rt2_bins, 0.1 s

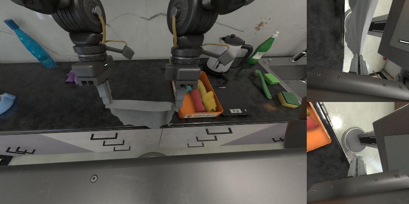R 291 -91 259, -37 0 -93, -92 11 37, 2. L 315 130 258, -37 0 -93, -92 11 36, 3. Base. Head -3 56. Camera 121 -4 522, 56 -3 -83, -5 -100 0

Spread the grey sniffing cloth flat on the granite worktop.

0 126 127 128 130 130 134 242 121 127 128 130 130 134 242 128 128 128 128 128
